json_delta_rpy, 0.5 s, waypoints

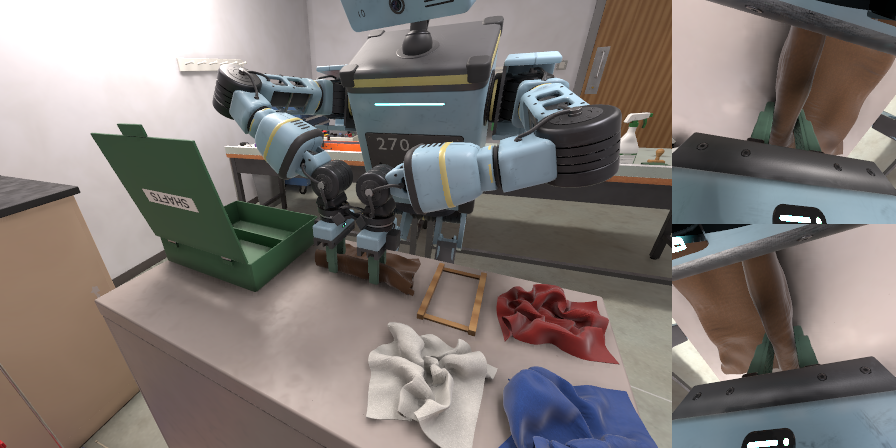R 412 -81 16, 0 0 -100, 100 -1 0, 27. L 412 21 14, 0 0 -100, -100 1 0, 27. Base. Camera 946 226 420, -78 -44 -44, -47 88 -5

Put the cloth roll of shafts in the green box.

{"right": {"position": {"x": 0.8, "y": -0.4, "z": 4.6}, "rotation": {"roll": 0.0, "pitch": 0.1, "yaw": 0.0}, "grip": 0.16}, "left": {"position": {"x": 0.1, "y": 0.0, "z": 6.1}, "rotation": {"roll": 0.0, "pitch": 0.0, "yaw": -0.4}, "grip": 0.00}}
